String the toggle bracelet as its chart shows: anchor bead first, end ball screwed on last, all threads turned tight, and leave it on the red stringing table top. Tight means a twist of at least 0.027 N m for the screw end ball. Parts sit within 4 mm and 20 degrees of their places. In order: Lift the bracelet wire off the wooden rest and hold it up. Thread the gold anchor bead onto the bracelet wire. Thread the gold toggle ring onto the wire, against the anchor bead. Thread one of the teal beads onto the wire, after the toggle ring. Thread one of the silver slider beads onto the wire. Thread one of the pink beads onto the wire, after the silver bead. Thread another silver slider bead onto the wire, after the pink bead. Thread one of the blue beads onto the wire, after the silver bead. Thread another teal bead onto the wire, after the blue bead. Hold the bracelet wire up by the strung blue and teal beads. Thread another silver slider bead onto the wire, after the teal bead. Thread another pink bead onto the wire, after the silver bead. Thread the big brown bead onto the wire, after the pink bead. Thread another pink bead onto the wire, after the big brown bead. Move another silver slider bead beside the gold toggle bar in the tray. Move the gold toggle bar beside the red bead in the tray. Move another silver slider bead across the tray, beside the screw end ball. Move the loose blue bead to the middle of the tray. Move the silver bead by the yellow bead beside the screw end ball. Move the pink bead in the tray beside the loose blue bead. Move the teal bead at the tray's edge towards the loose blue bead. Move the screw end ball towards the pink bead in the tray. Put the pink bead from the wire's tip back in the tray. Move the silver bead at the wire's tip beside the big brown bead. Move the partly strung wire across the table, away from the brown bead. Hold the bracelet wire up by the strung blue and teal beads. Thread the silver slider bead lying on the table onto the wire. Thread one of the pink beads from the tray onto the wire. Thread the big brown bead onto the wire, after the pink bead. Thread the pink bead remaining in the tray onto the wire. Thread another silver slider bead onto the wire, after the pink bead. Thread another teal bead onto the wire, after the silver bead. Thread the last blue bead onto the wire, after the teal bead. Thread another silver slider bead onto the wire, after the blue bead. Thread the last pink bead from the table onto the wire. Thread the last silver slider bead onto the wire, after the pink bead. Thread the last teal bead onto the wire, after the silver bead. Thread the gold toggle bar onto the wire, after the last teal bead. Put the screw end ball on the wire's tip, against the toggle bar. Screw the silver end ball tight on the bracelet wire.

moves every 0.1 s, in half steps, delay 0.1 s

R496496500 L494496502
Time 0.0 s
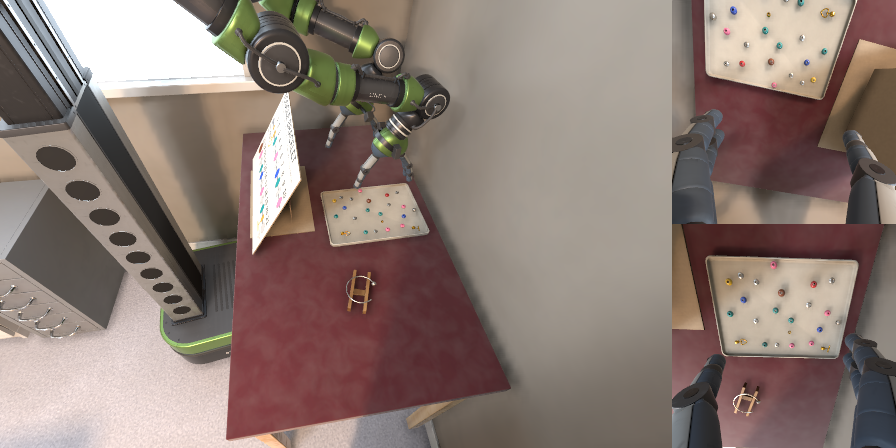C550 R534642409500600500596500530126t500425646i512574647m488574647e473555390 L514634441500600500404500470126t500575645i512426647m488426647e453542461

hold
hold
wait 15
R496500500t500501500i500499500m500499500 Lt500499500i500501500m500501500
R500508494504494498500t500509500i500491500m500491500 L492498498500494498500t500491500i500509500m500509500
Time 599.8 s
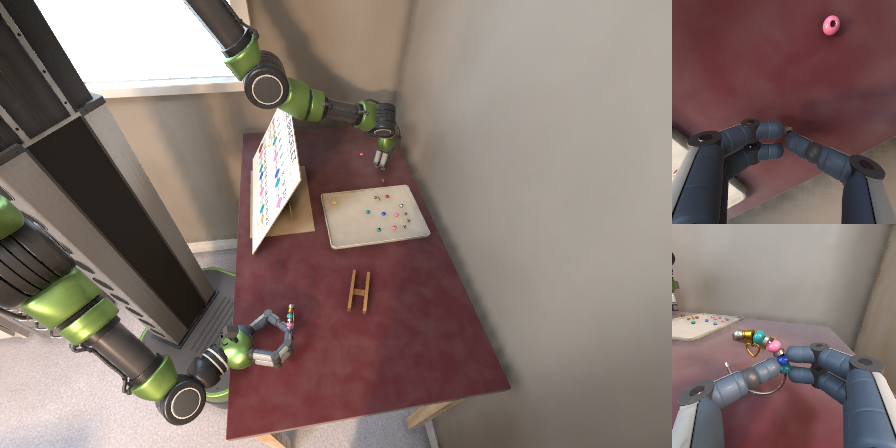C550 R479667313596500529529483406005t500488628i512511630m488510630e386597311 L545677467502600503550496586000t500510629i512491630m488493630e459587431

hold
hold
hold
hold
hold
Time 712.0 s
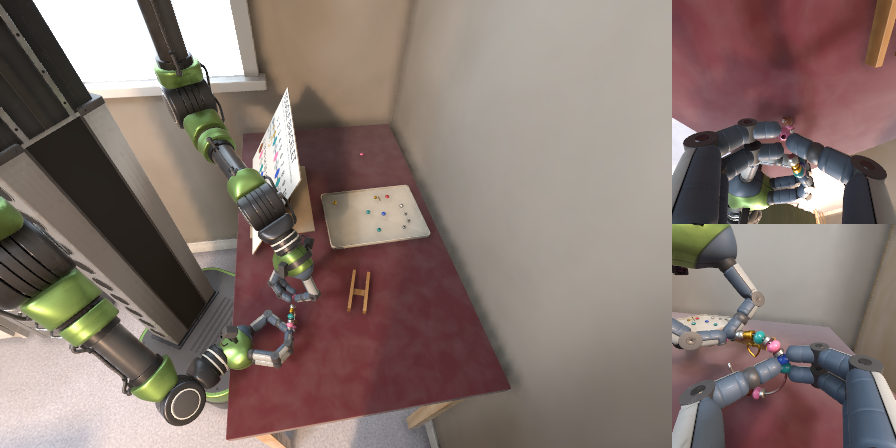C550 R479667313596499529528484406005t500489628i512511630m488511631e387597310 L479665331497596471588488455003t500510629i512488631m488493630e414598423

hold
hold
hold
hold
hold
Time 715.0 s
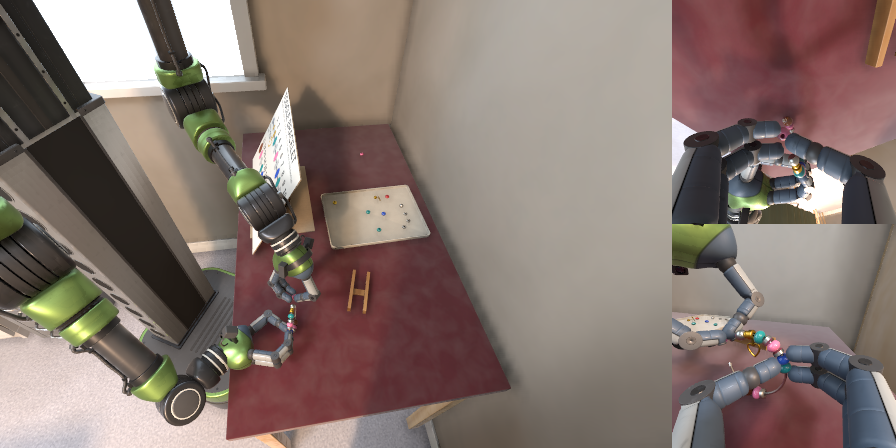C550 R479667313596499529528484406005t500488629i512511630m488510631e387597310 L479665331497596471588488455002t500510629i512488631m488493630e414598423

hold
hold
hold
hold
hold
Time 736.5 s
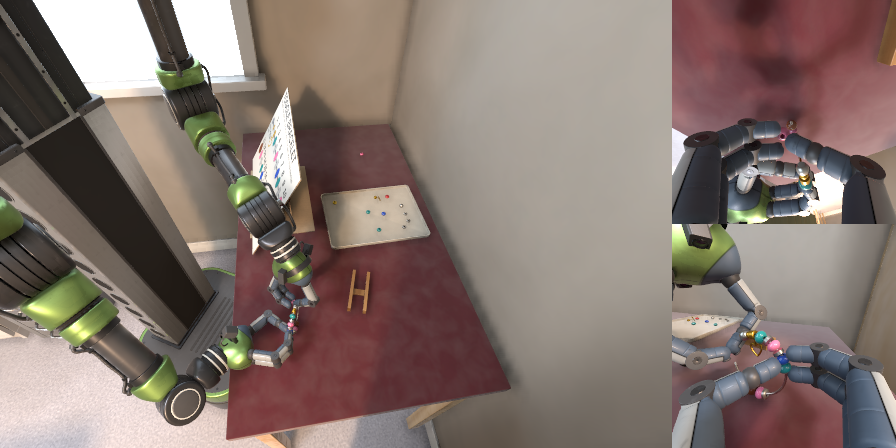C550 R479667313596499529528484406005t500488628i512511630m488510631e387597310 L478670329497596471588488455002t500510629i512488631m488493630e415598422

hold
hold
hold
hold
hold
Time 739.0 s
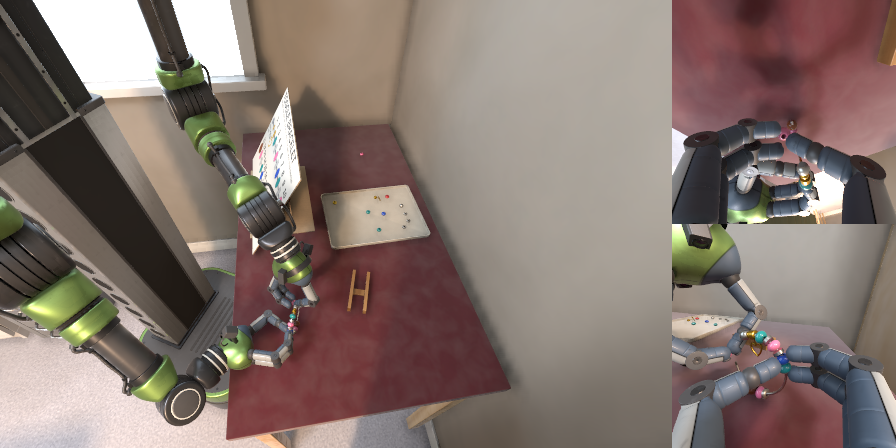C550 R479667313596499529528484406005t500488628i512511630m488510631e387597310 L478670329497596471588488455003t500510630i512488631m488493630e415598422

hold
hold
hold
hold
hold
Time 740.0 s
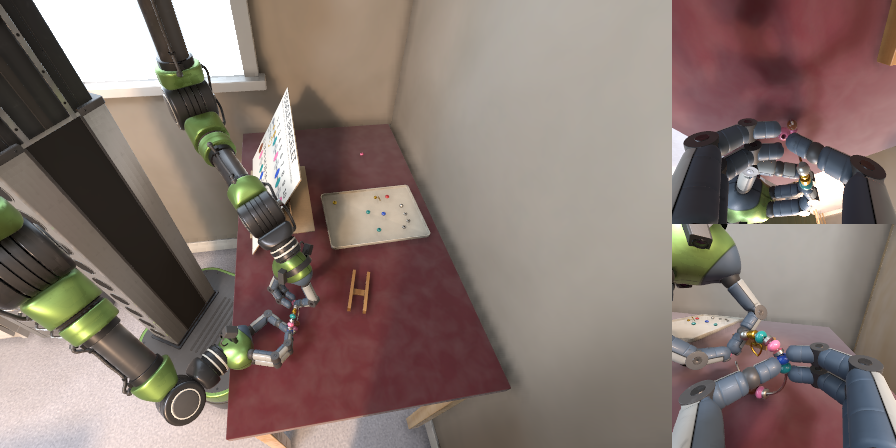C550 R479667313596499529528484406005t500488628i512511630m488510631e387597310 L478670329497596471588488455003t500510630i512488631m488493630e415598422

R500506500 L498504501
R500506500 L498504501
hold
hold
R501500502
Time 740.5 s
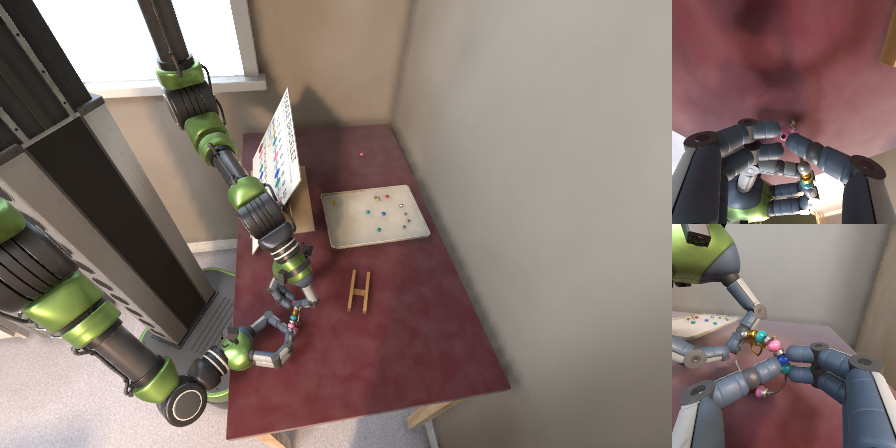C550 R479668312596499529528484405005t500488628i512511630m488510631e389597309 L478671329497596471588489455003t500510630i512488631m488493630e415598421

R504500502
R506500501
R506500501
R507498499
R506498501
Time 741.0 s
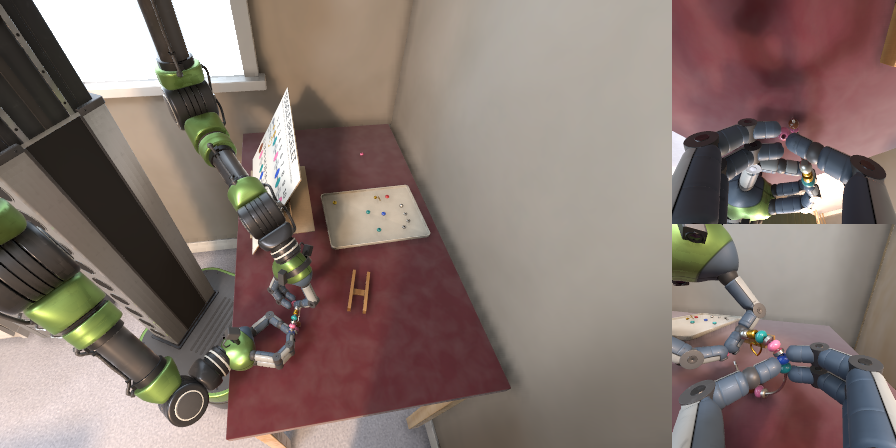C550 R480669312596499529528484405005t500489628i512511630m488510631e390597308 L478671329497596471588488455003t500510630i512488631m488493630e415598421

R504498502
R501498502
hold
hold
hold
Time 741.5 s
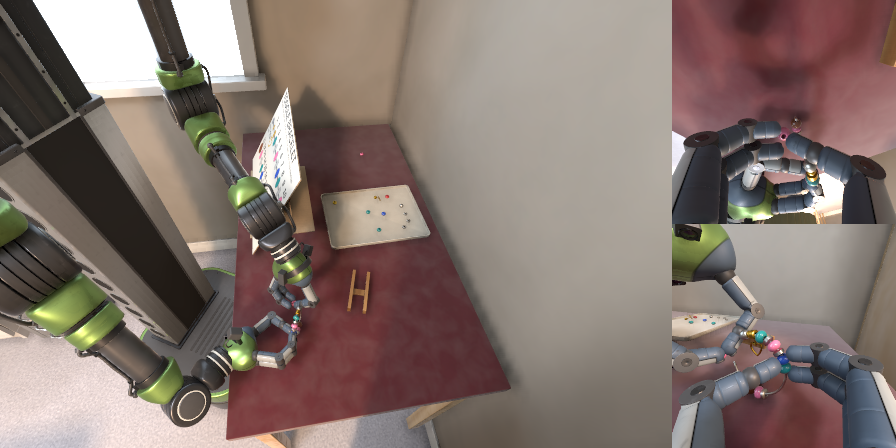C550 R481669312596499529529484406005t500489628i512511631m488510630e391597308 L478671329497596471588488455003t500510630i512488631m488493630e415598421

hold
Lt500497498i500505497
hold
hold
hold
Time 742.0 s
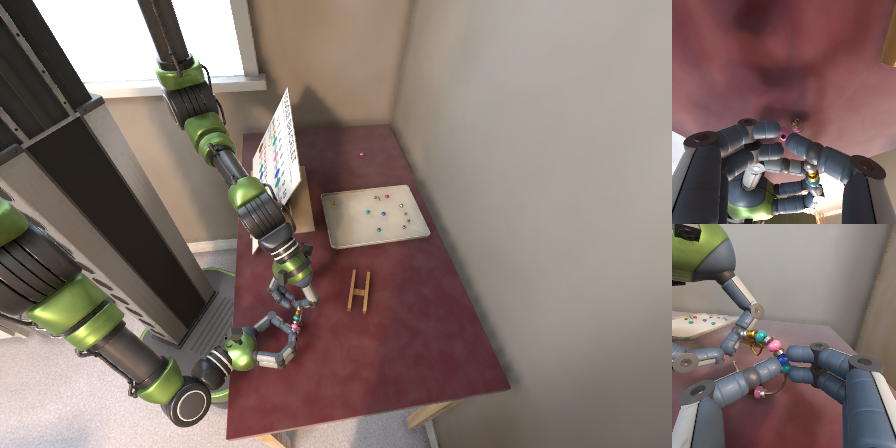C550 R481669312596499529528484406005t500489628i512511631m488510630e390597308 L478671329497596471588488455002t500510629i512488631m488493630e415598421

hold
hold
hold
Rt500503499i500494496
hold
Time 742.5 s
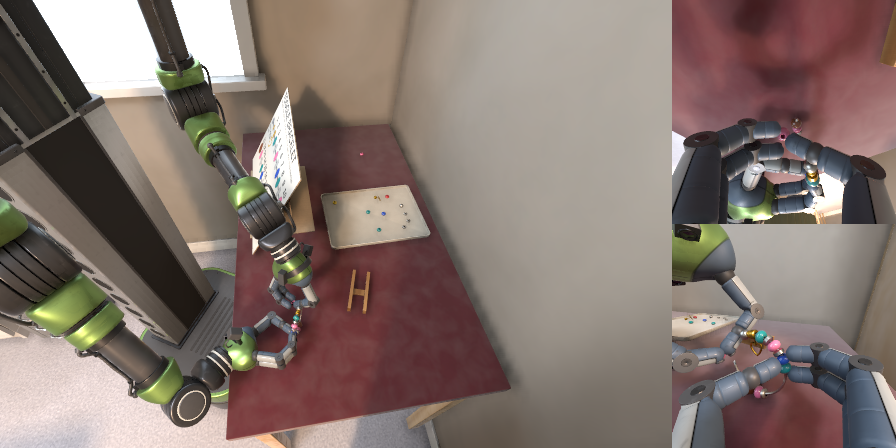C550 R481669312596499529528484406005t500489628i512511631m488510630e390597308 L478671329497596471588488455002t500510629i512488631m488493630e415598421

hold
hold
hold
hold
hold
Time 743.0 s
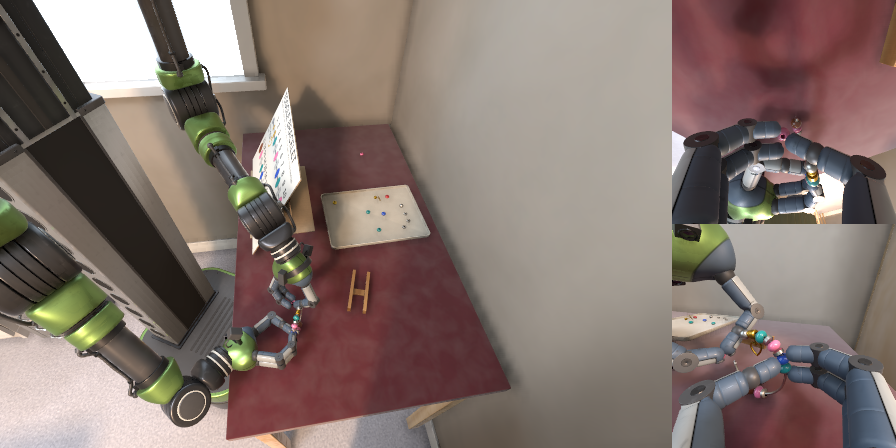C550 R481669312596499529528484406005t500488629i512510630m488510630e390597308 L478671329497596471588488455002t500510629i512488631m488493630e415598421

hold
hold
hold
L506500501500502503500
L511500501499502506500
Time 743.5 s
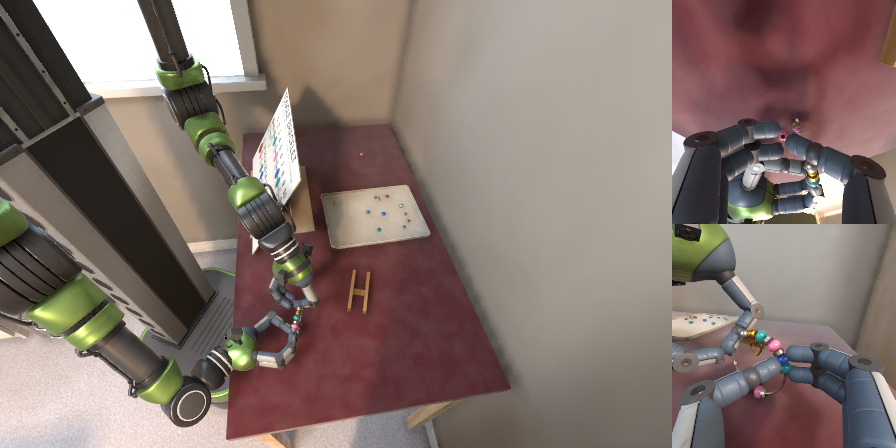C550 R481669312596499529528484406005t500488629i512510630m488510630e390597308 L478671329497596471588488455002t500510629i512488631m488493630e415598421

L516502500
L518502501499500506500
L520502499501500507500
L518502501499500508500
L513500500
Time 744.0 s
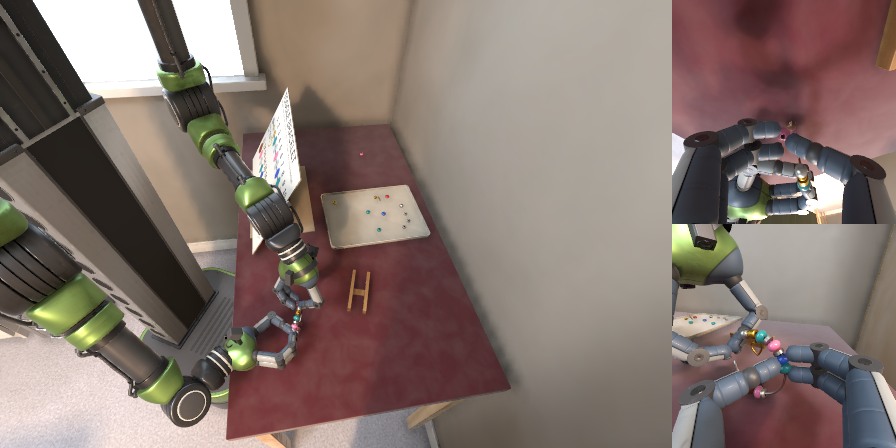C550 R481669312596499529528484406005t500488629i512510630m488510630e390597308 L481671329494595470588491454002t500510629i512488631m488493630e417598419

hold
hold
Lt500499500
hold
hold
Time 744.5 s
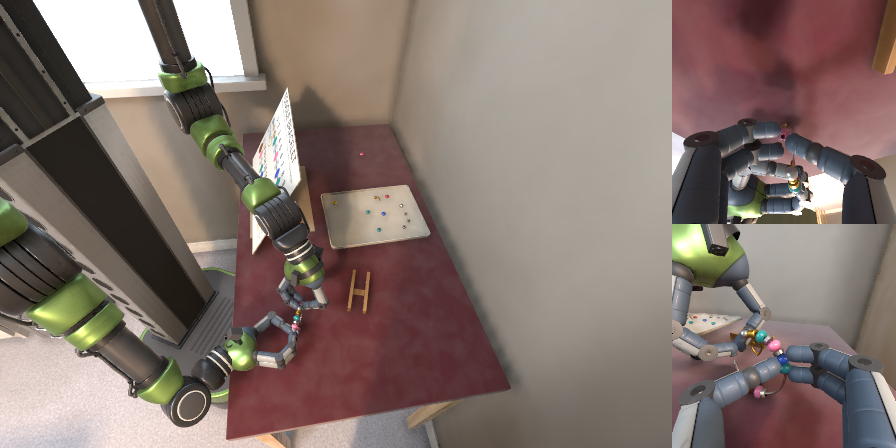C550 R481669312596499529529484406005t500488629i512510630m488510630e390597308 L483671329491595470589494454002t500510629i512488631m488493630e418598418

hold
L500504500
L499508498
L497512497
L497510497
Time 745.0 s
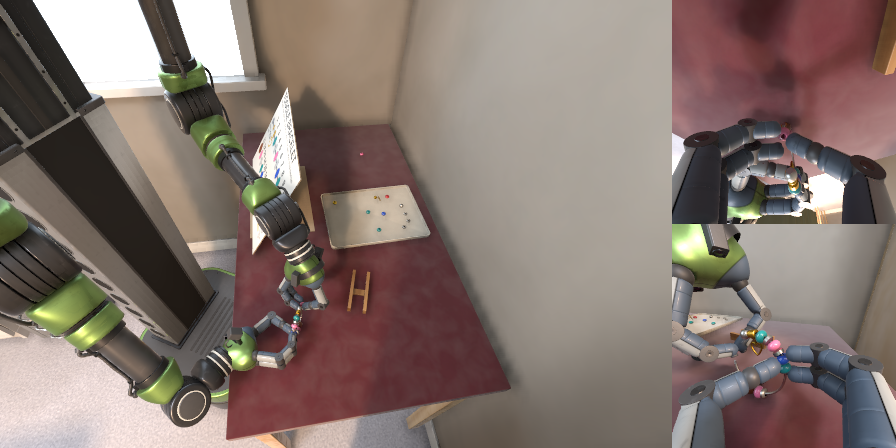C550 R481669312596499529528484406005t500488629i512510630m488510630e390597308 L483672329491595470589494454003t500510629i512488631m488493630e418598417

L497510497
L497508497
L497508500
L497504500
hold
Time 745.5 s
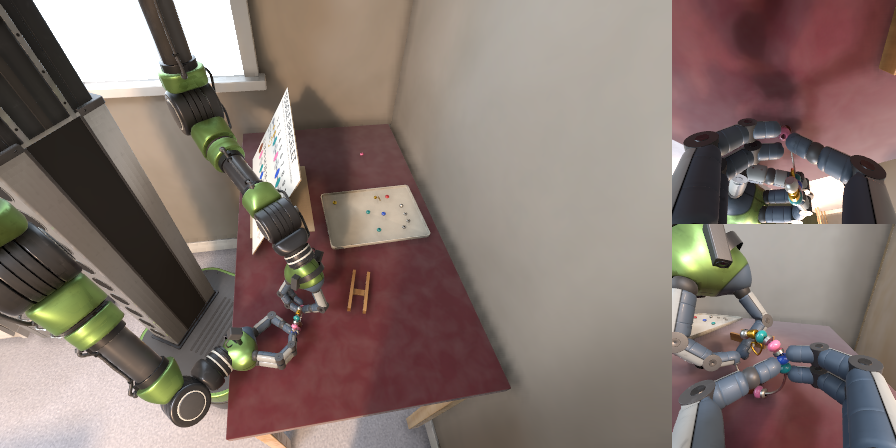C550 R481669312596499529528484406005t500488629i512510630m488510630e390597308 L483674328491595470589494454003t500510629i512488631m488493630e419598417

hold
L498500501
hold
hold
L500502500
L499506498
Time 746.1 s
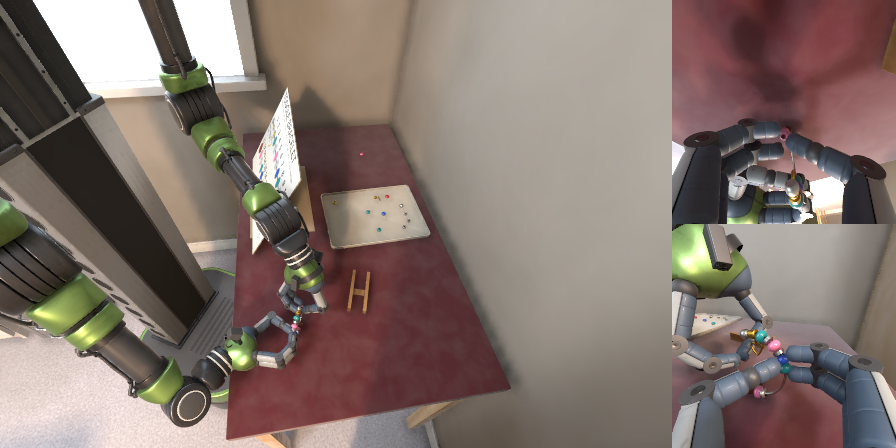C550 R481669312596499529528484406005t500488629i512510630m488510630e390597308 L483674328491595470589494454003t500510629i512488631m488493630e419598417

L497508497
L497508497
hold
hold
L498500501
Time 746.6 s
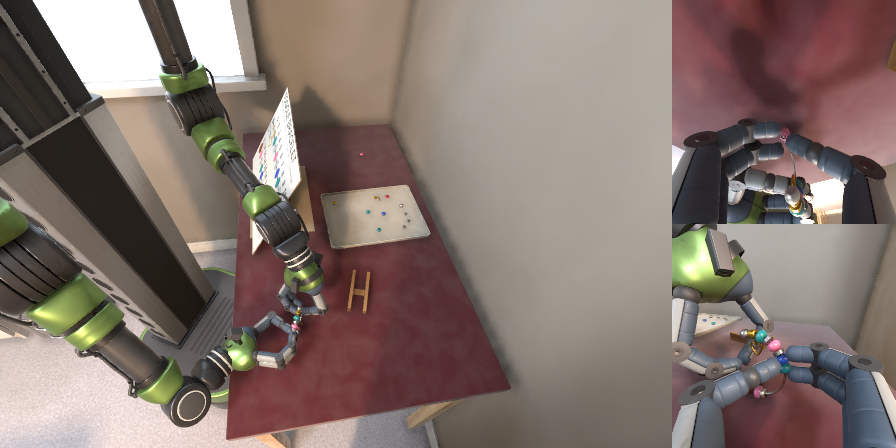C550 R481669312596499529528484406005t500488629i512510630m488510630e390597308 L483676327491595470589494454003t500510629i512488631m488493630e420598416

hold
hold
hold
hold
Li500504498
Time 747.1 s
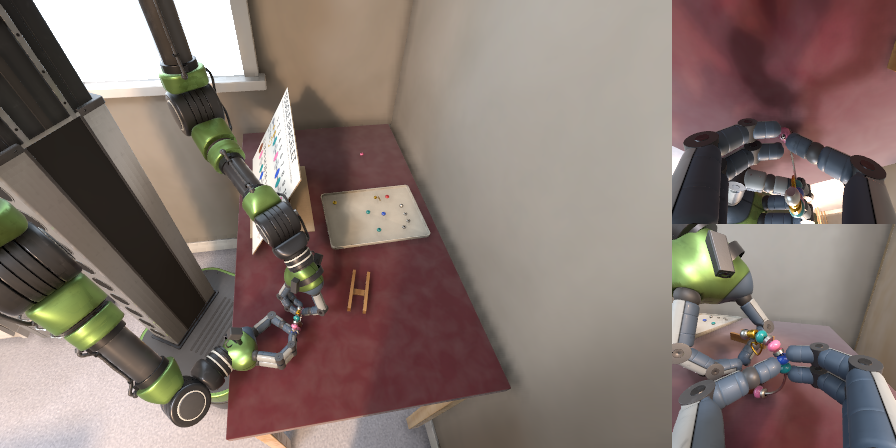C550 R481669312596499529528484406005t500488629i512510630m488510630e390597308 L483676327491595470589494454003t500510629i512488631m488493630e420598416

Lt500499500i500501500
Lt500501500i500499500m500499500
Lt500503500i500498500m500497500
Lt500504500i500496499m500496500
Lt500506500i500494500m500492500
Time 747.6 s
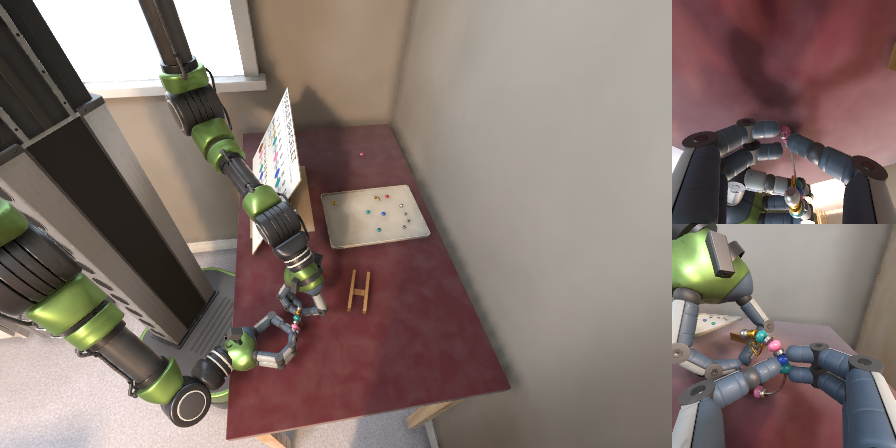C550 R481669312596499529528484406005t500488629i512510630m488510630e390597308 L483676327491595470589494454006t500512630i512487631m488492630e420598416

Lt500506500i500496500m500492501
hold
Lm500496501
Li500500499
hold
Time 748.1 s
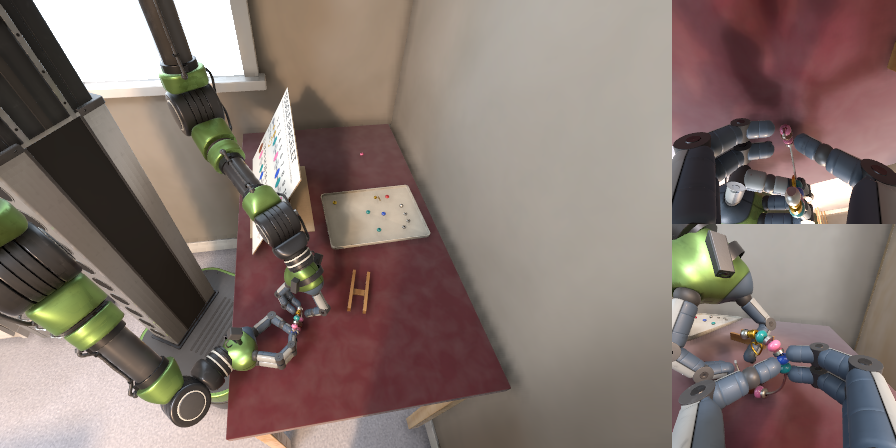C550 R481669312596499529528484406005t500488629i512510630m488510630e390597308 L483676327491595470589494454019t500519630i512483631m488483631e420598416

L498496501
L500492503
L499482506
L503474510503498500500t500499500m500501500
L514468514507490502500t500497498i500502499m500502499
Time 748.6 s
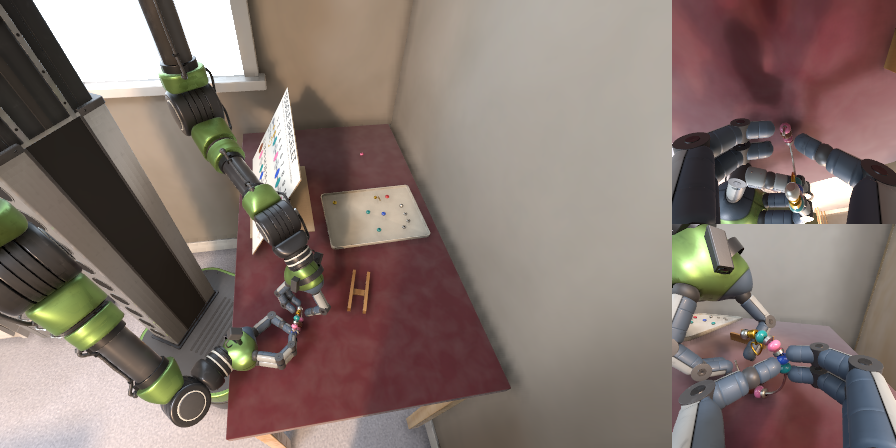C550 R481669312596499529529484406005t500488629i512510630m488510630e390597308 L483675328491595470589494454019t500519630i512483630m488483631e419598416

L529464523514480504500t500499500i500500501m500501500
L557454536518472503500t500498499i500502500m500502499
L581444550521466504500t500500501i500500501m500500501
L600440561521466504500
L609442569521468504500
